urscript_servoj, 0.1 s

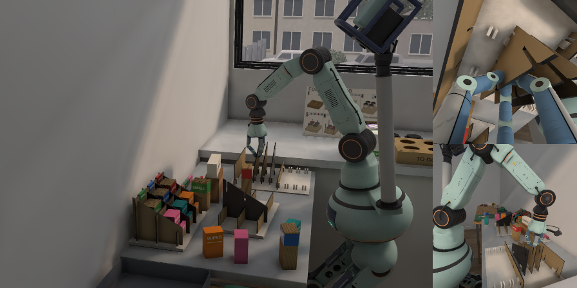R joints 35 18 107 5 51 153, 350 -254 112, -7 2 -100, -98 18 7, 0, tips 0 -9 146, 4 5 145, -6 5 145. Torso joints 252. Base. Camera 451 1712 750, 4 -96 -29, -100 -5 1
servoj([0.6028, 0.3069, 1.8757, 0.0833, 0.8938, 2.6716])
rq_move(255)
set_thumb([0.000, -0.009, 0.146])
set_index([0.004, 0.005, 0.145])
set_middle([-0.006, 0.005, 0.145])
set_torso([0.252])
set_base([0.000, 0.000, 0.0000])

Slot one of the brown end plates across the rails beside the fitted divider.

servoj([0.6056, 0.2859, 1.8645, 0.0809, 0.9259, 2.6723])
rq_move(215)
set_thumb([0.000, 0.014, 0.131])
set_index([-0.020, -0.011, 0.123])
set_middle([0.018, -0.010, 0.124])
set_base([0.000, 0.000, -0.0001])
